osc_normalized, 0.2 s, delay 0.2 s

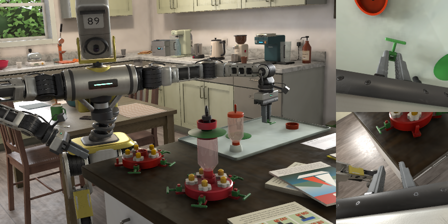R 323 -131 32, 17 80 -57, 98 -20 0, 31. L 270 656 40, 0 0 -100, 36 -93 0, 15. Base. Camera 1742 -346 486, -91 34 -22, 36 93 -5

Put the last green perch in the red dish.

[0.000, 0.000, 0.000, 0.000, 0.000, 0.000, 0.43, 0.057, -0.263, 0.115, -0.007, -0.003, -0.217, 0.88, 0.000, 0.000, 0.000]
